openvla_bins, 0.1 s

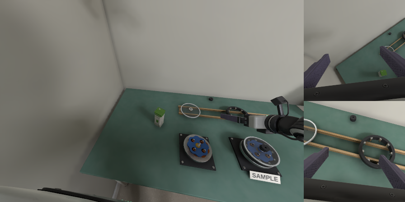R 451 82 543, 0 0 100, 100 1 0, 128. L -99 -380 268, 40 18 90, 79 43 -44, 128. Base. Camera 517, 0 -72 -70

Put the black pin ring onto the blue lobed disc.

144 124 136 128 138 138 255 128 128 128 128 128 128 255 128 128 128
